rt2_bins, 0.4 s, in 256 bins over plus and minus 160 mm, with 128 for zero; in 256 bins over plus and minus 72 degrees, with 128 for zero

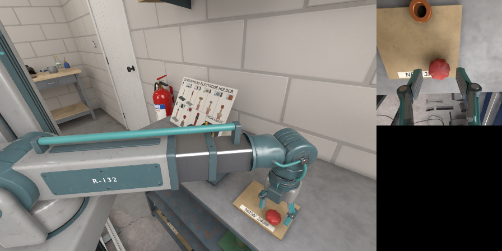R 624 18 856, 0 0 -100, 64 -77 0, 58. Base. Camera 404 -276 1336, -1 87 -50, 100 -4 -9

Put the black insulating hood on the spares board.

0 121 140 197 128 128 128 101 128 128 128
